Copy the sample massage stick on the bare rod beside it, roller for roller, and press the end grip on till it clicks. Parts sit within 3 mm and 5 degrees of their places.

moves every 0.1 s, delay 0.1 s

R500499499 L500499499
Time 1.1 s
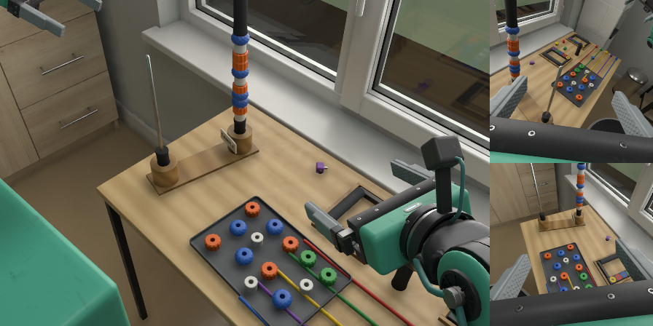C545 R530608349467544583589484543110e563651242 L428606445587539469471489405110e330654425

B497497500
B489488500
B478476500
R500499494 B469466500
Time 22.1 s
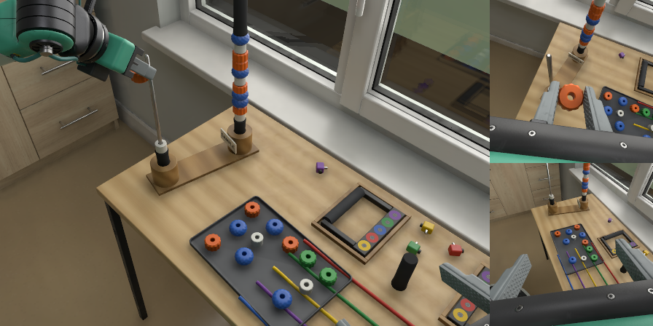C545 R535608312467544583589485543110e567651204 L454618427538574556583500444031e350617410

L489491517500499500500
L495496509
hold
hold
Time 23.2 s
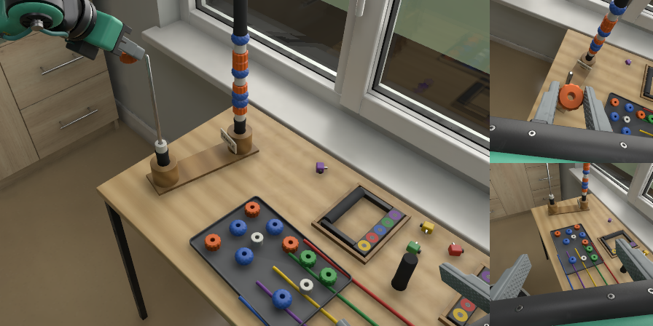C545 R535608312467544583589485543110e567651204 L450615433537574556583500445031e346615408

L504499506
L508500514
L511501518
L511501518
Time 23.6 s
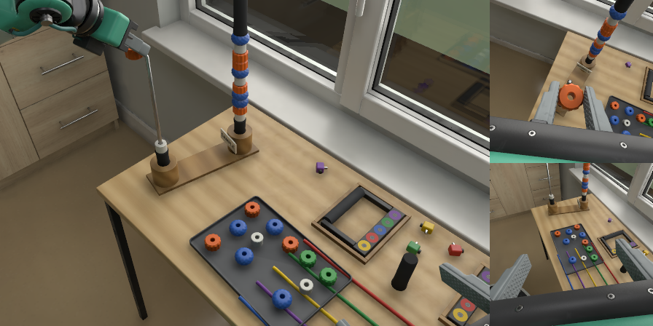C545 R535608312467544583589485543110e567651204 L453615437537574556583500445031e348616409

L507502512
L502504505
L500506501
L500508500
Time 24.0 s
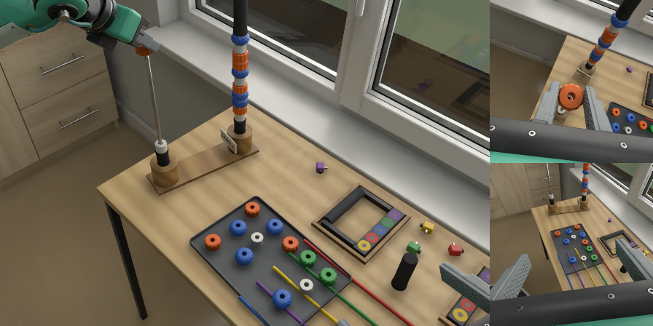C545 R535608312467544583589485543110e567651204 L455617442537574556583500445031e351617410

L499512499e496501498
L499519499e494503497
L499531499e491508495
L500543499e490511494
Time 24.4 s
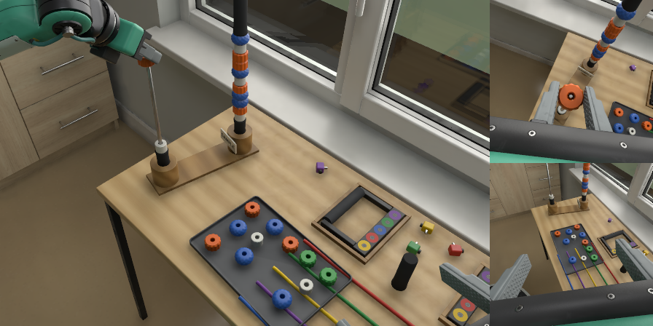C545 R535608312467544583589485543110e567651204 L456624442537574556583500445031e349618409

L500551499
L499554499
L500554499
L499554499
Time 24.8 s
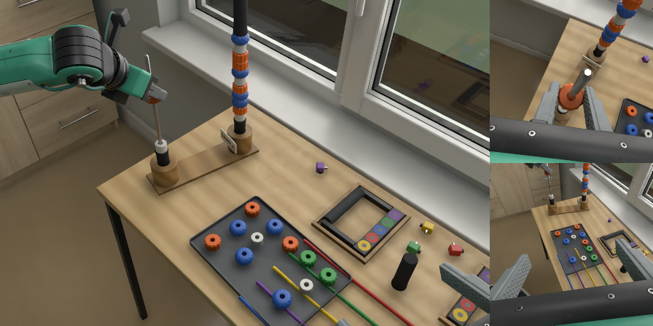C545 R535608312467544583589485543110e568651205 L456647442537574556583500445031e344624406

L499550500
L499544500
L500532499
L499520499501500500515
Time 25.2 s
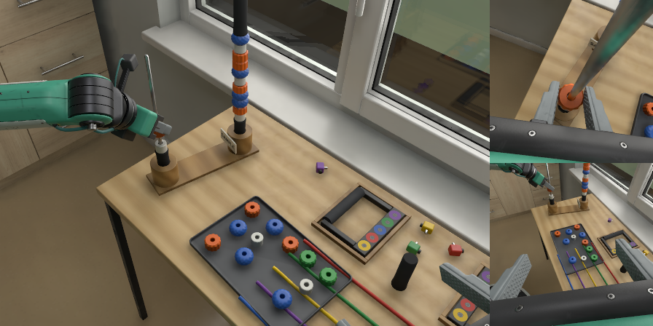C545 R535608312467544583589485543110e568651205 L456668442538574555583499444031e342630403

L499509499501500500513
hold
L500499500
hold
hold
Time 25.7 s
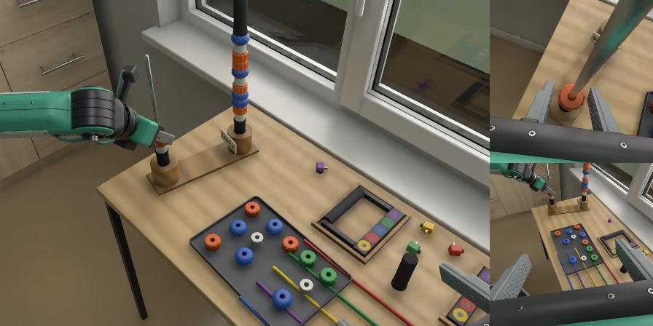C545 R535608312467544583589485543110e568651205 L456672442538574556583500444044e342632403

hold
hold
L495496493
L490493485
L485489474e487488495
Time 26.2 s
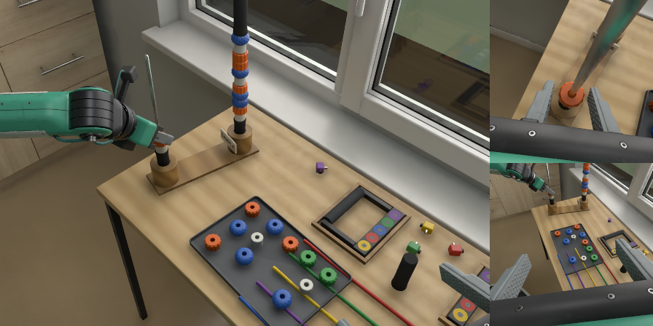C545 R535608313467544583589485543110e568651205 L455671440538574556583500444044e341632402

L486488465500501500504
L502495459500503501500
L521505458499504501500
L534511461499505500500
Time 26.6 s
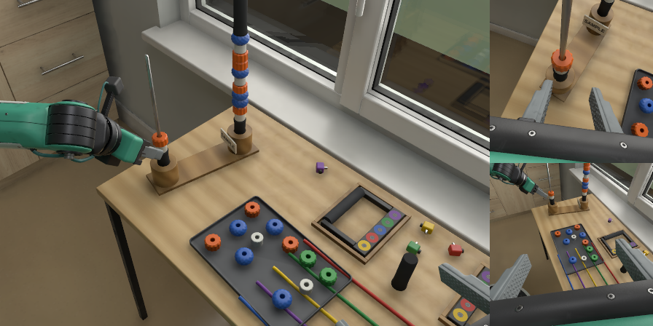C545 R534608312467544583589484543110e567651204 L453668424539574555581500442048e337629401

L540514465500506500500
L542515467500506500500e546527510
L542515468500505500500e547525508
L542515468500506500500
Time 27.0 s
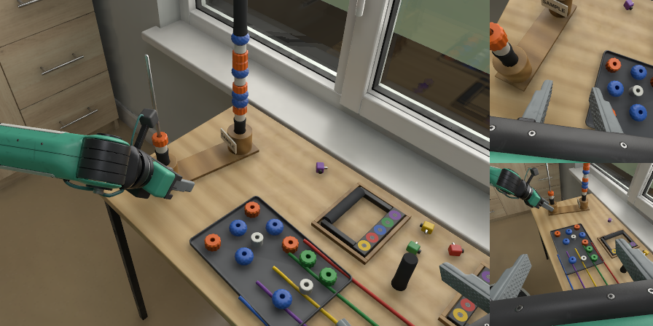C545 R535608312467544583589485543110e567650204 L470674410543574551576500436048e354641405

L541515469500506500500
L540516469500505500500
L540518469500505500500
L537520472500505500500e540518494
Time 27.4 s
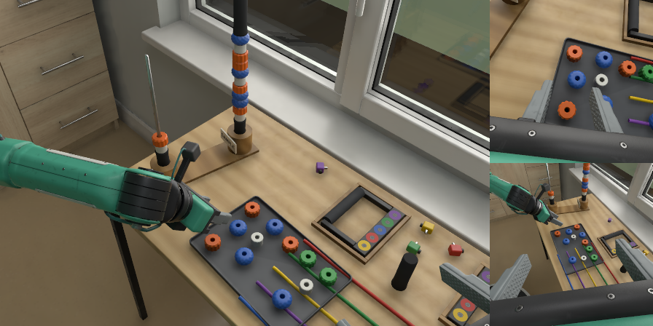C545 R535608312467544583589485543110e567650204 L489682396547574548571500430048e375652406

L532521476500505500500
L521520484
L510516491499502499500
L503509496
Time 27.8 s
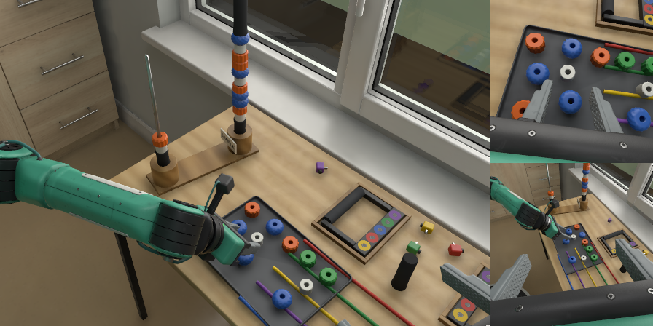C545 R535608312467544583589485543110e567650204 L501691387549574545567501426048e389659403

hold
L499499500
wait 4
L499499501
hold
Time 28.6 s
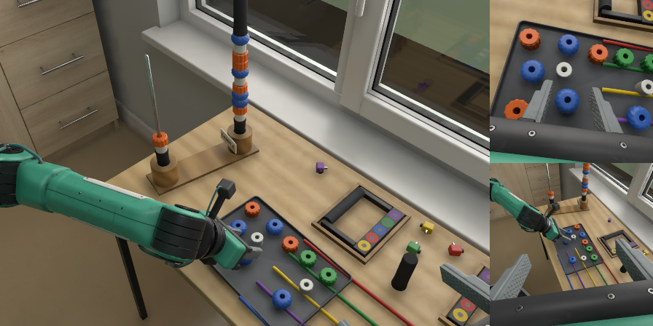C545 R535608312467544583589485543110e567650204 L501692387550574544566500425048e389660402

hold
hold
L499504499
L498509499501500500500
L498513499
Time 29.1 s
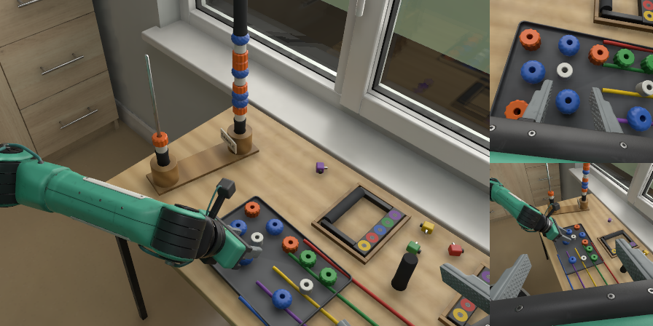C545 R535608312467544583589485543110e567650204 L501693387550574544566500425048e389661402

L499515500
L499514500e501497502
L499510500e503490507
L499505500e503492505
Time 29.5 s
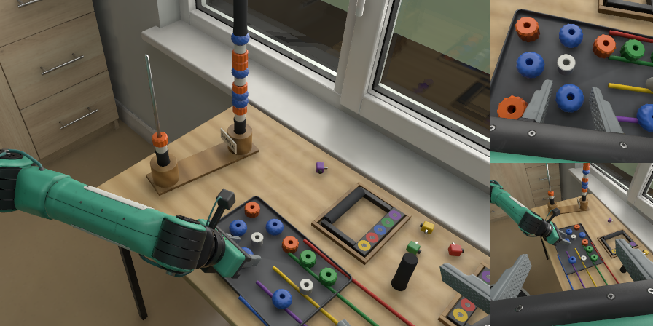C545 R535608312467544583589485543110e567651204 L501699387550574545566500425048e388662401

hold
hold
L499499500500500500460
L499499500500500500460
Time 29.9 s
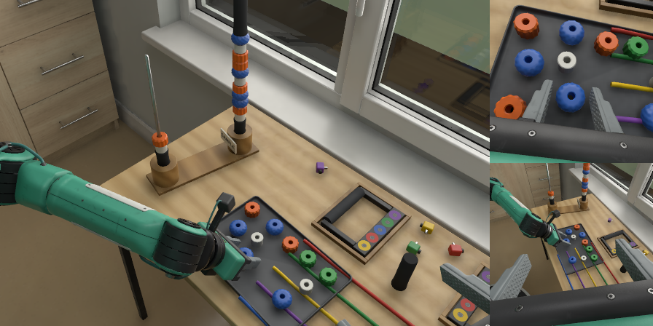C545 R535608312467544583589485543110e567651204 L501701387550574545566500425048e389660403

L499499500500500500460
L499499500500500500490
L499500500500500500490
L500500500500500500490
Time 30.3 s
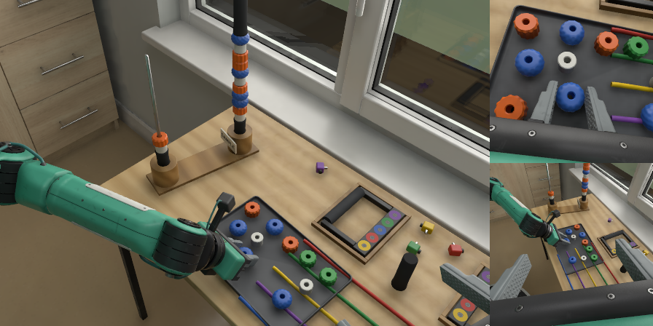C545 R535608312467544583589485543110e567651204 L501700387550574545566500425035e389660403

hold
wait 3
L499491499
L498481500
L494468504500499500500
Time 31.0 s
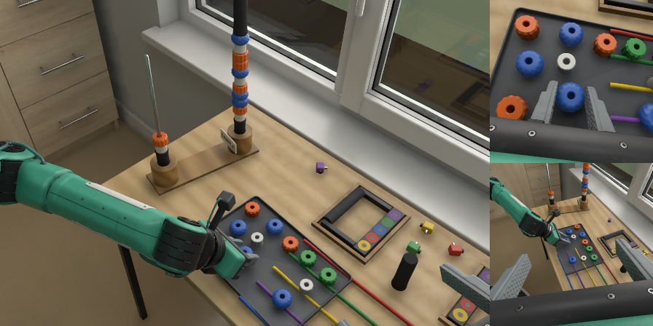C545 R535608312467544583589485543110e567651204 L501698387550574545566500425035e389659403

L488459509500498500500
L482455514500497500500e487476513
L477454518500497500500
L474455519500496500500
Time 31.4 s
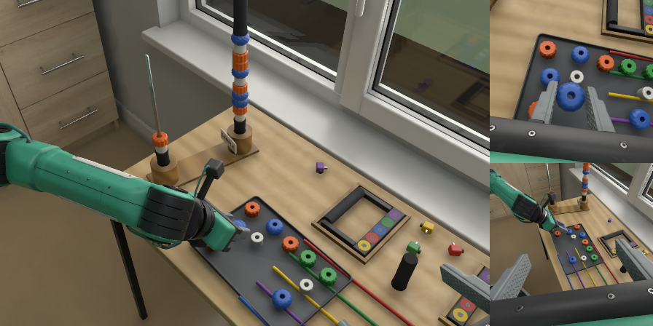C545 R535608312467544583589485543110e567651204 L495681392549574546569500427035e386652407

L472456520500496500500
L472457521500496500500
L472457521500496500500
L472458521500495500500e477472505
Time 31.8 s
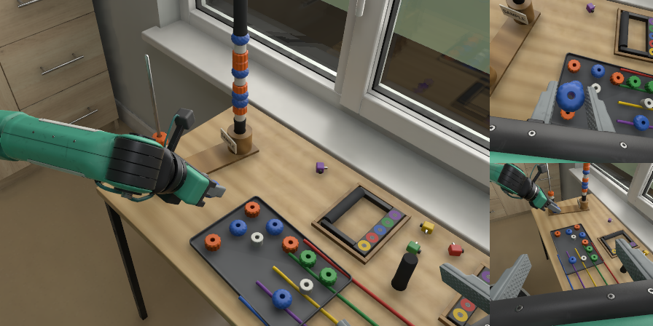C545 R535608312467544583589485543110e567651204 L483662401546574549573500431035e376641411

L472457521500495500500
L472457521500496500500
L472456521500496500500
L472456521500496500500
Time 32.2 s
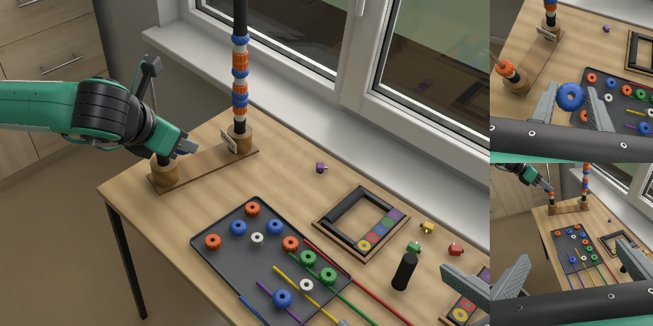C545 R535608312467544583589485543110e567651204 L471644410543574552577500436035e365629412

L472458521500496500500
L471459523500496500500
L471460525500496500500
L473464526500496500500
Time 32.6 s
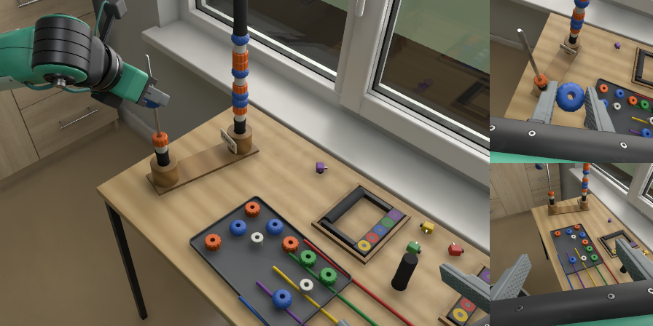C545 R535608312467544583589485543110e567651204 L459626420539575554581500441035e354620411

L476470527500497500500
L482480524
L489489517501499499500
L495496509
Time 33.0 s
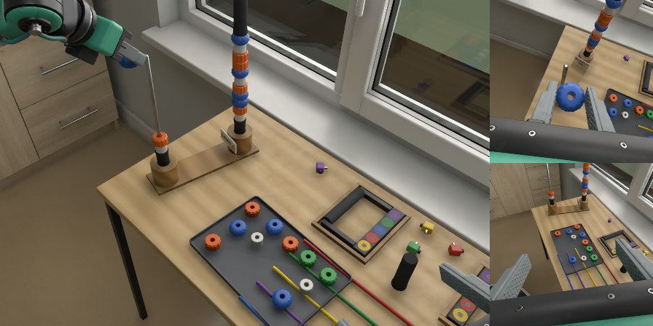C545 R534608312467544583589485543110e567651204 L450615431537575555583500444035e346615408

hold
L499499500
hold
L500499500
L504499506e504497502
L508500512e510500504
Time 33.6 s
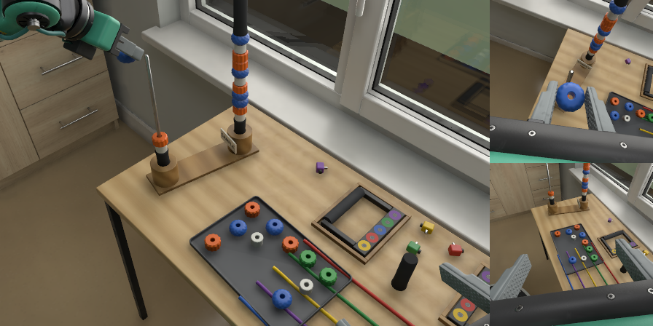C545 R534608312467544583589485543110e567651204 L449615433538574556583500444035e345615407

L511500517e511502505
L511502519500500500500
L508502514
L504503506
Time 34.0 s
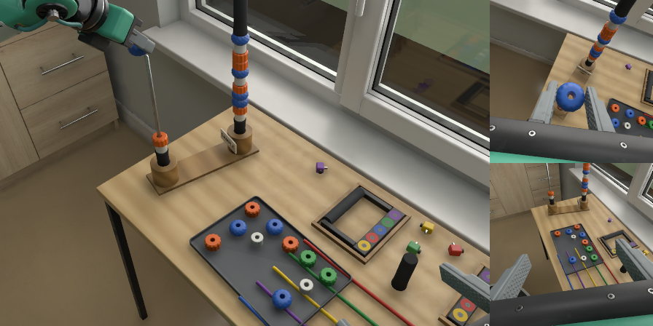C545 R535608312467544583589485543110e567650204 L454615440537574555583500444035e349615409

L501504501
L499507500
L499510499
L500514499
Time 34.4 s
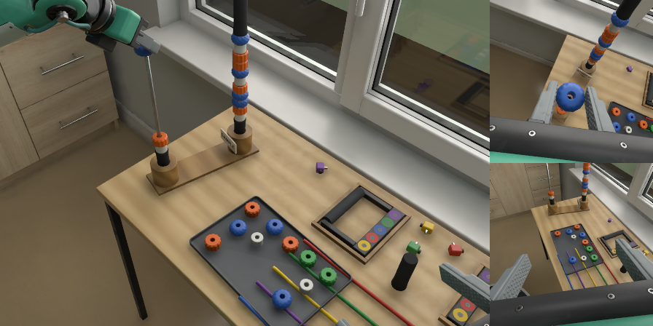C545 R535608312467544583589485543110e567651204 L455618442537574556583500444035e349616409

L500525499
L499537499
L499546499
L499550499
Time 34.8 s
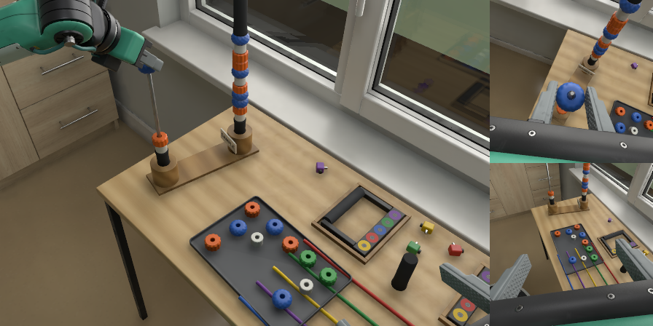C545 R535608312467544583589485543110e567651204 L455629442537574556583500444035e347619408

L500553499
L499552500
L499548499
L499541499e499508497
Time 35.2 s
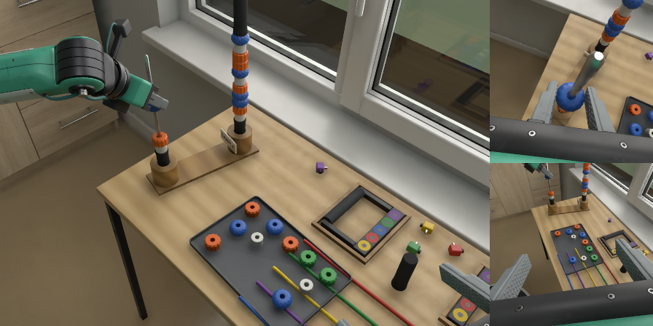C545 R535608312467544583589485543110e567651204 L455652441538574555583500444035e342625405

L499530499
L499518500500500500515
L499508500
hold
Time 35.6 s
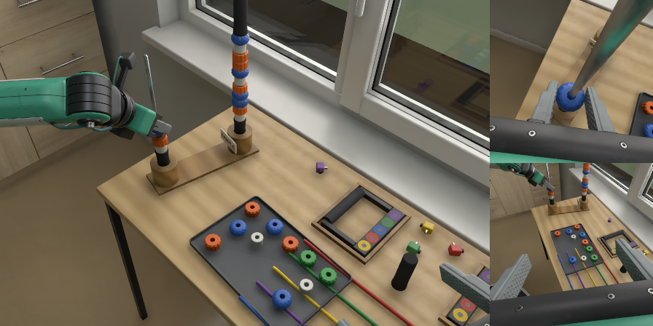C545 R535608312467544583589485543110e567651204 L456666441538574555583499444037e341628403

L500499499
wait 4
L500499499
hold
L500499498
hold
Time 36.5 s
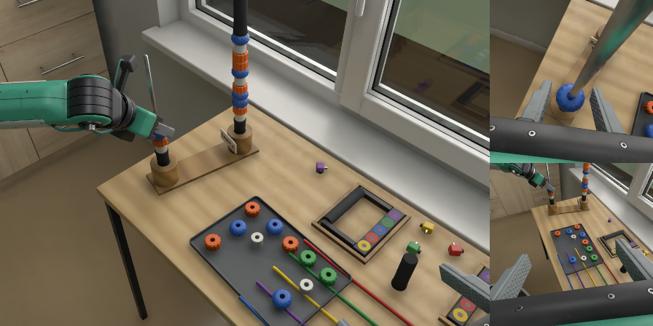C545 R535608312467544583589485543110e567651204 L456667441538574555583499444050e341629403

L500499499
hold
L499498499
L495496493
L490493485
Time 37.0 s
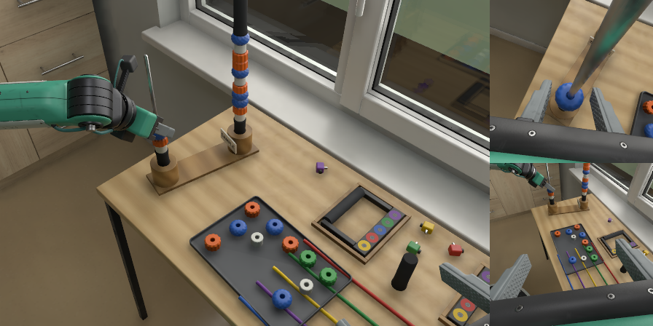C545 R535608312467544583589485543110e567651204 L455666441538574555583499444050e342629403

L486490473
L486488462501501501503
L502494456500504501500
L521504455500506500495
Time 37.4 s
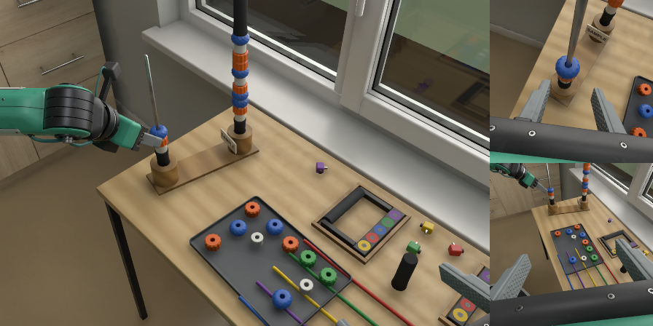C545 R534608312467544583589484543110e567651204 L450662428538574555582500443053e336626401

L534512457500507500500
L539514460500508500500e542525513
L541514462499508500500e545523512
L541513463500507500500
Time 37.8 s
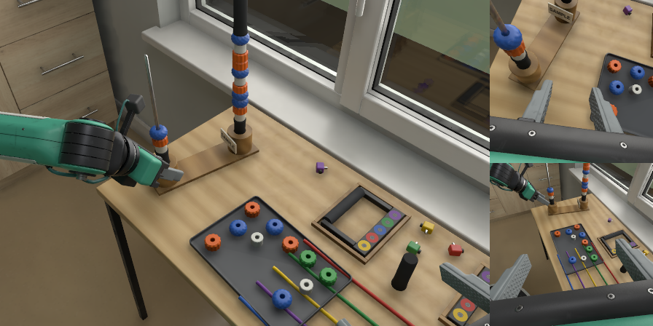C545 R535608313467544583589485543110e567651205 L465667410544574551575500434048e349635405

L541514464500507500500
L541514464500508500500
L541514463500508500500
L540514463500508500500e548520497
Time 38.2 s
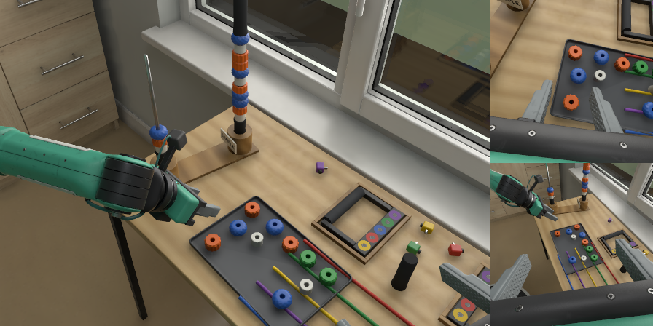C545 R535608312467544583589485543110e567650204 L484673394549574545568500426048e370646408

L540514463500508500500e547517495
L540514464500508500500e546517492
L540515464500508499500e544516489
L539517464500507499500
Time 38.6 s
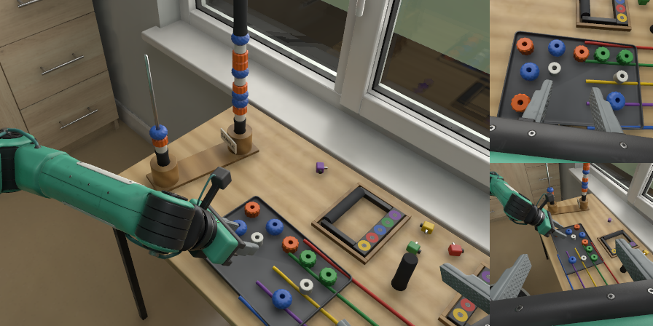C545 R535608312467544583589485543110e567650204 L502680378554574539558501419048e391654406

L536519467500507500500
L532520471499506500500
L521519480499504499500
L510517489500503499500
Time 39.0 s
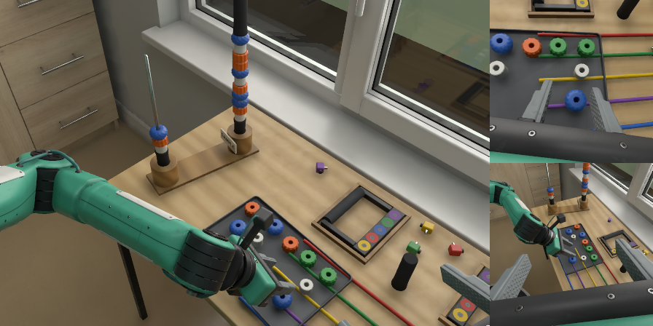C545 R535608312467544583589485543110e567650204 L517689365557575534551500414048e408661399

L503509496
hold
hold
hold
hold
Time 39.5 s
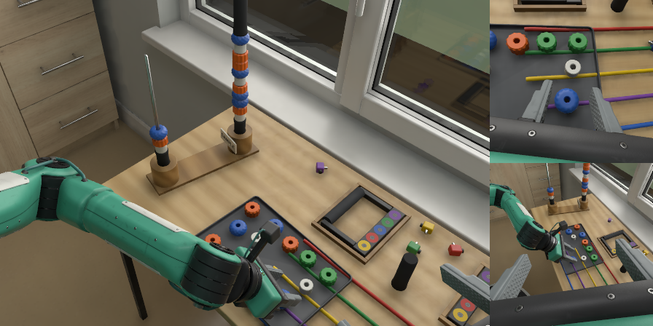C545 R535608312467544583589485543110e567650204 L519692363558574533549500413048e410664397

hold
L498499501
hold
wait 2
L499505500
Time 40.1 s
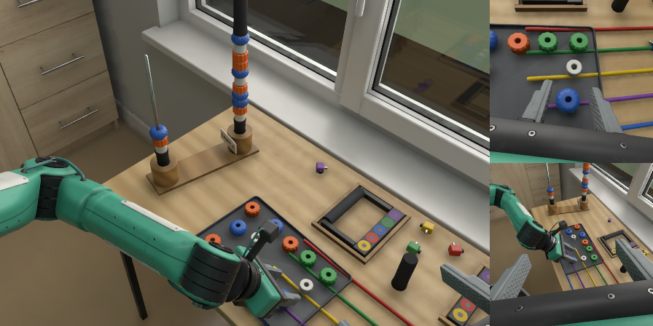C545 R535608312467544583589485543110e567651204 L518692363558574533549500413048e409663397

L499510500
L499513500
L499514501e499502499
L499513501e500498501
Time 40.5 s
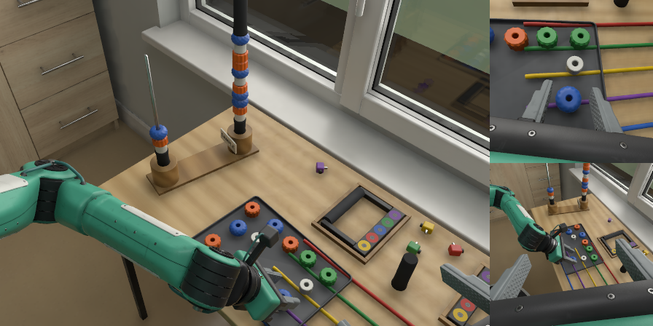C545 R535608312467544583589485543110e567651204 L518696363558574533549500413048e408665396

L499510500e500497502
L499505500e501498501
hold
hold
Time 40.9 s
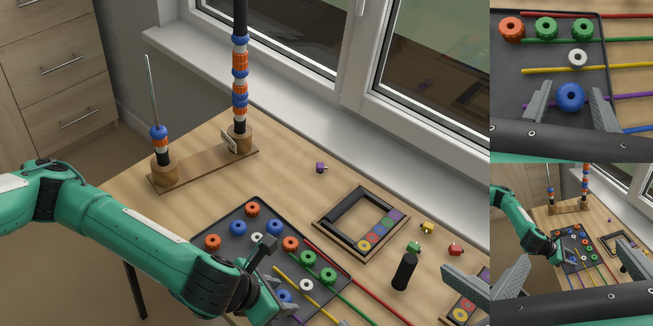C545 R535608312467544583589485543110e567651204 L519701364559574533549500413048e408664397

L499499500500500500460
L499499500500500500460
L499499500500500500462
hold
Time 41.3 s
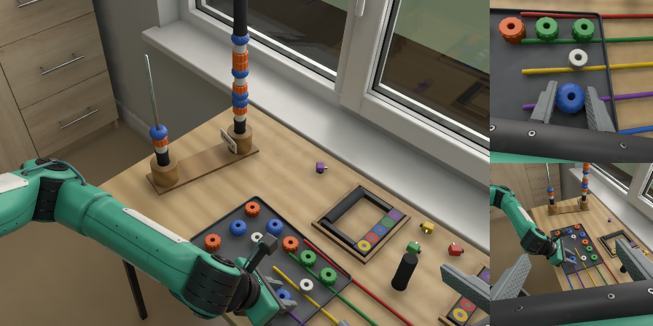C545 R535608312467544583589485543110e567651204 L518701364558574533549500413036e408664397

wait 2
L499491499
L498482500
L493471505500499500500
L487463511500497500500
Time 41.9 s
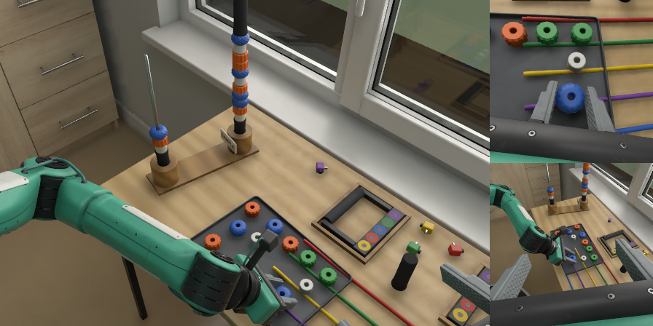C545 R535608312467544583589485543110e567651204 L518697364558574533549500413036e409663398

L480459518500496500500
L475460523500495500500e482478517
L471462527500494500500e477477517
L469464528500493500500e474479515
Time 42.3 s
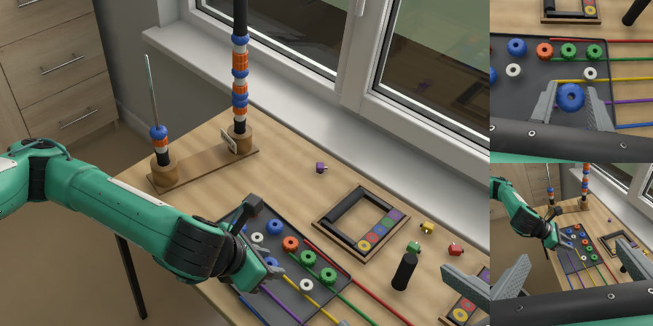C545 R535608312467544583589485543110e567651204 L511681371557574536554500416036e404655404

L469465528500493500500e473479513
L469465528500494500500
L469466527500494500500
L469465528500494500500
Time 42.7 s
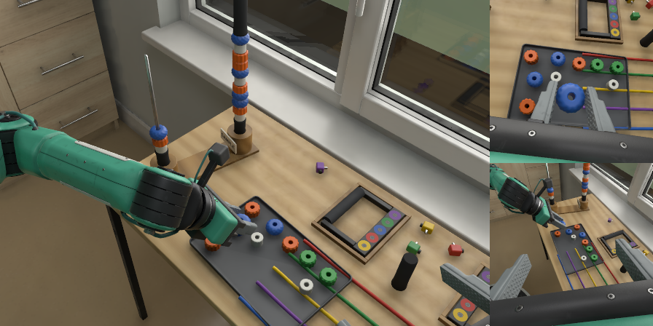C545 R535608312467544583589485543110e567651204 L497666383553574541561500421036e392646409

L469465528500493500500
L469465528500493500500
L469465528500494500500
L469465528500494500500
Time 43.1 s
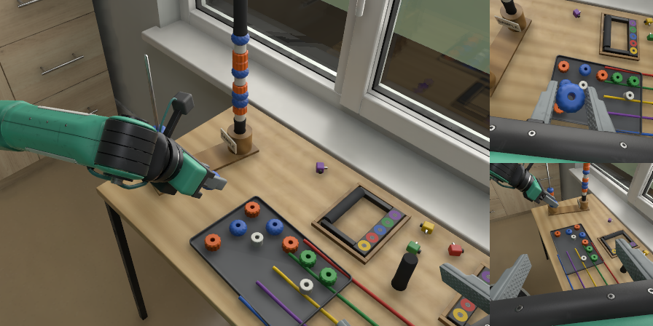C545 R535608312467544583589485543110e567651204 L484651395549574546569500428036e378637412

L469466527500494500500e470475501
L469465527500493500500
L469465527500493500500
L469466528500494500500
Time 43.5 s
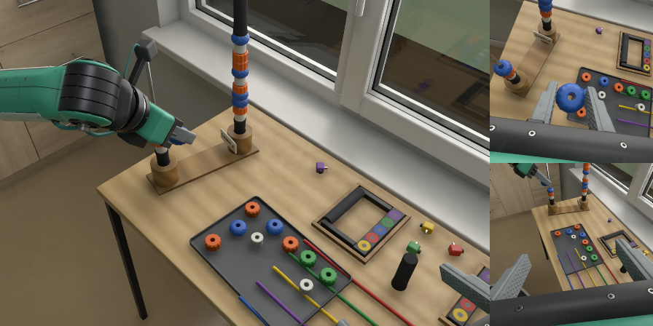C545 R535608312467544583589485543110e567651204 L471636408544574550575500434036e365626413

L469467529501494500500
L470468531501494500500
L472472531500495500500
L475477530500497500500
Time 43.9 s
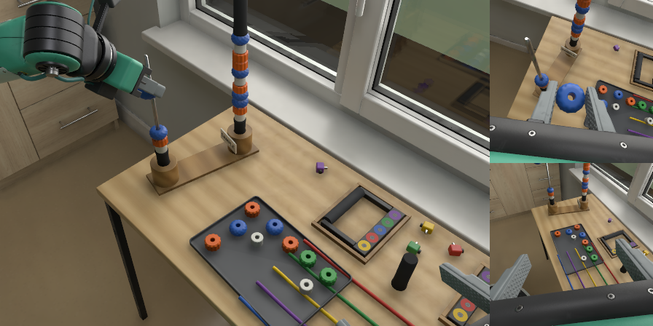C545 R535608312467544583589485543110e567651204 L458622421539574554581500441036e353619410

L482484525500498500500
L489491517
L495496509
hold
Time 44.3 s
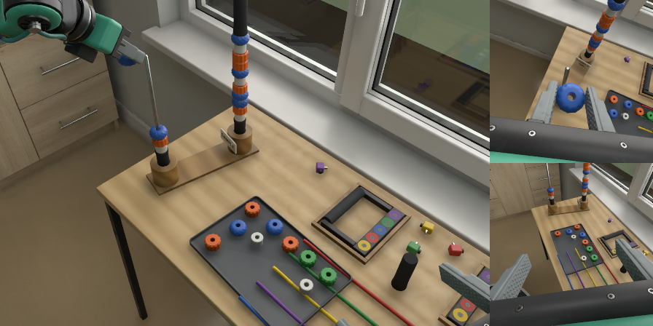C545 R534608312467544583589485543110e567651204 L450615432537575555583500444036e346616408

hold
hold
L499500499
L500500500
L503499506
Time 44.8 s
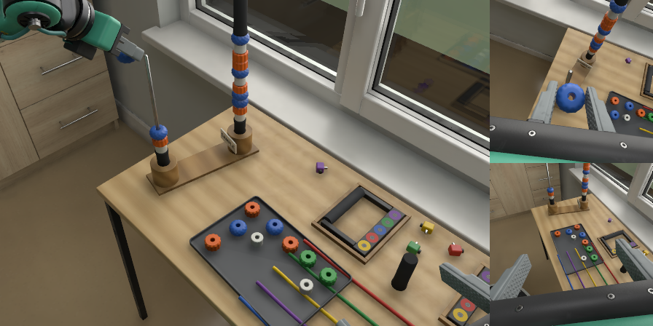C545 R535608312467544583589485543110e567651204 L449615432537575555583500444036e346616408

L507500512
L510501517
L511502519
L508502514
